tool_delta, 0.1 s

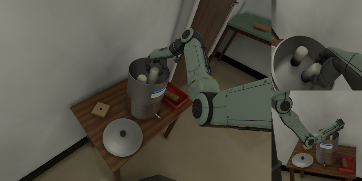R 144 523 620, 0 100 0, -87 0 50, 40, tips 20 26 148, 32 85 150, 8 86 150, -14 51 67. Base. Camera 1434, 5 74 67, 100 -7 0

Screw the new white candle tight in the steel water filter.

R499499499500500537485t503534490i497481495m500484495r500500500 B500500500
